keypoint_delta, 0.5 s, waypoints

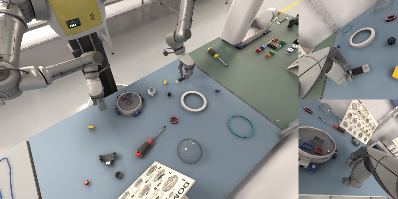R -282 668 465, -6 99 -12, 28 -10 -96, 44, tips 14 21 134, 25 81 135, 7 81 135, -11 44 71. L 190 682 672, 0 100 -1, -77 0 64, 7, tips 16 -34 134, 17 -67 135, 7 -47 80, -11 -43 71. Base. Camera 705, -3 81 59, 100 4 0

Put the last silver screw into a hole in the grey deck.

R500500500497500504502499496t500499500i500500500m500499500r500500500 L500500499505500497495500507t501493500i501509500m500500499r500500500 B500500500
